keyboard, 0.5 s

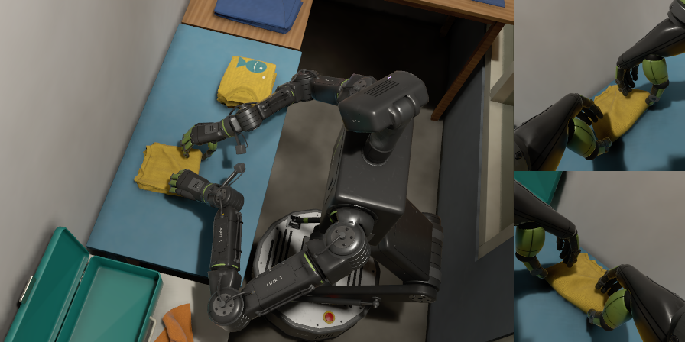R -93 1405 780, -29 95 -14, -96 -29 0, 39, tips 15 20 124, 21 74 126, 4 74 126, -13 74 121, -28 76 109. L -110 1403 673, -21 94 27, 84 32 -44, 38, tips 15 -20 124, 21 -74 126, 4 -73 126, -12 -74 122, -28 -76 109. Base. Camera 2234, 6 89 46, 100 -7 0

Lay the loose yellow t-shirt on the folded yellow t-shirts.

R> d1 f10 w1 L> f10
